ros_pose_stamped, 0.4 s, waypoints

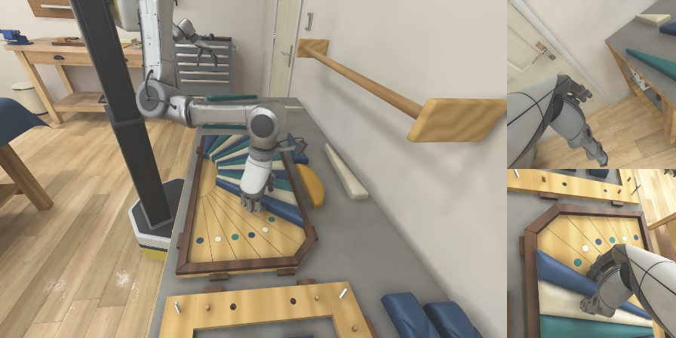R 110 -720 866, 47 15 -87, -82 -27 -50, 42, tips 14 22 134, 25 80 135, 7 80 135, -12 80 131. L 481 399 974, 0 0 -100, -91 42 0, 104, tips 9 10 133, 25 -112 135, 6 -113 135, -11 -113 131. Base. Camera -188 -1036 1296, 49 63 -61, 81 -58 5
right_pose: {position: {x: 0.1101, y: -0.7205, z: 0.8665}, orientation: {x: -0.784, y: 0.565, z: -0.153, w: 0.208}}
right_gripper: {position: 0.0419}
right_thumb: {thumb_x: 0.0138, thumb_y: 0.0218, thumb_z: 0.1341}
right_index: {index_x: 0.0250, index_y: 0.0796, index_z: 0.1354}
right_middle: {middle_x: 0.0065, middle_y: 0.0801, middle_z: 0.1352}
right_ring: {ring_x: -0.0116, ring_y: 0.0799, ring_z: 0.1309}
left_pose: {position: {x: 0.4807, y: 0.3987, z: 0.9736}, orientation: {x: -0.537, y: 0.844, z: -0.002, w: 0.001}}
left_gripper: {position: 0.1037}
left_thumb: {thumb_x: 0.0088, thumb_y: 0.0099, thumb_z: 0.1331}
left_index: {index_x: 0.0249, index_y: -0.1124, index_z: 0.1349}
left_middle: {middle_x: 0.0065, middle_y: -0.1126, middle_z: 0.1353}
left_ring: {ring_x: -0.0114, ring_y: -0.1132, ring_z: 0.1313}
base: {forward: 0.0000, left: 0.0000, turn_left: 0.000}

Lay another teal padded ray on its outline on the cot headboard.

right_pose: {position: {x: 0.1146, y: -0.7053, z: 0.8983}, orientation: {x: -0.805, y: 0.535, z: -0.142, w: 0.211}}
right_gripper: {position: 0.0416}
right_thumb: {thumb_x: 0.0135, thumb_y: 0.0217, thumb_z: 0.1341}
right_index: {index_x: 0.0249, index_y: 0.0801, index_z: 0.1354}
right_middle: {middle_x: 0.0065, middle_y: 0.0793, middle_z: 0.1352}
right_ring: {ring_x: -0.0115, ring_y: 0.0798, ring_z: 0.1308}
left_pose: {position: {x: 0.4807, y: 0.3987, z: 0.9735}, orientation: {x: -0.537, y: 0.844, z: -0.002, w: 0.000}}
base: {forward: 0.0000, left: -0.0003, turn_left: 0.000}
